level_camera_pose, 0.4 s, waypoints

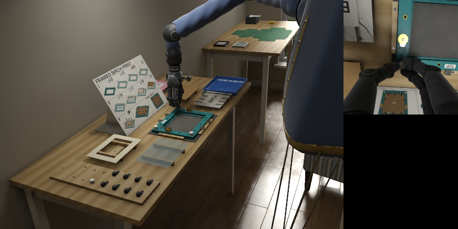R -17 722 1662, 1 100 0, -45 0 -90, 3, tips 0 -14 176, 15 12 178, -15 10 177. Base. Camera 773, -3 43 90, 100 6 0
R496680666501600500455500410003t500500500i500500500m500500500 B500500500

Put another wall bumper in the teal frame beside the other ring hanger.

R496681666501600500455500411000t500508496i500494498m500496499
